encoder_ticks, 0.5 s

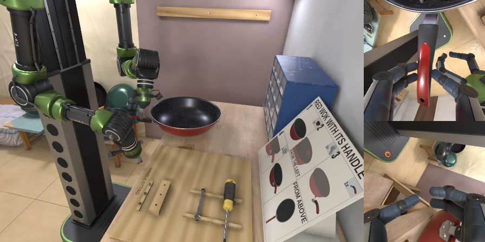R joints 0 -23 107 21 -80 -137, 262 -85 881, -39 71 -59, -59 30 75, 16, tips 0 -17 129, 12 17 131, -12 16 131. L joints -45 -7 122 14 -92 -168, 253 -51 1001, -44 0 -90, 66 -67 -33, 22, tips 0 20 144, 12 -19 146, -12 -18 146. Torso joints 753. Base. Camera 699 -742 1439, -29 82 -49, 94 34 2
2050,1787,3271,2285,1136,491,16,0,-17,129,12,17,131,-12,16,131,1533,1963,3434,2205,1004,136,22,0,20,144,12,-19,146,-12,-18,146,753,0,0,2048

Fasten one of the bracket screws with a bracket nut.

2075,1797,3478,1953,1101,431,17,0,-17,129,12,17,131,-12,16,131,1534,1963,3434,2204,1003,136,7,0,-3,134,12,1,138,-12,3,136,753,0,0,2048
